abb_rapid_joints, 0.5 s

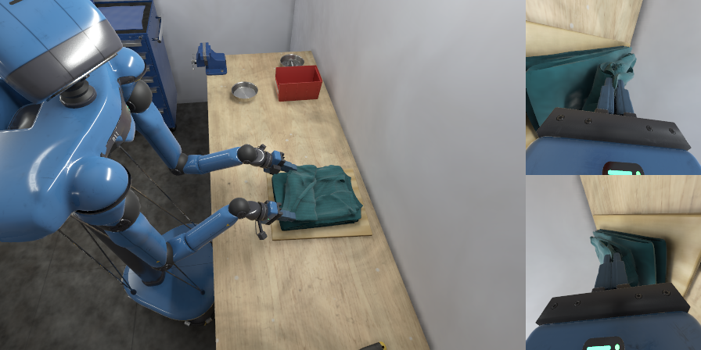R joints -18 -2 119 -20 -58 -67, 586 -118 978, 88 -2 -47, -47 5 -88, 4. L joints -16 7 112 -13 -60 -75, 635 101 991, 87 -5 -50, 50 1 87, 7. Torso joints 673. Base. Camera 373 -624 1991, 11 57 -81, 99 -14 3
T_ROB_R: MoveAbsJ [-18.3,-1.8,118.6,-20.4,-58.1,-67.3], vmax, fine, tool0;
T_ROB_R: g_MoveTo 4.1;
T_ROB_L: MoveAbsJ [-16.0,7.0,111.9,-12.7,-60.0,-74.8], vmax, fine, tool0;
T_ROB_L: g_MoveTo 7.4;
Set_torso [673.0];
Set_base [0.0,0.0,0.0];

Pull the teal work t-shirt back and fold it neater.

T_ROB_R: MoveAbsJ [-16.2,7.3,121.5,-13.4,-77.6,-74.2], vmax, fine, tool0;
T_ROB_R: g_MoveTo 0.0;
T_ROB_L: MoveAbsJ [-15.2,14.9,114.1,-9.6,-77.9,-78.2], vmax, fine, tool0;
T_ROB_L: g_MoveTo 4.3;
Set_base [0.1,0.0,0.0];
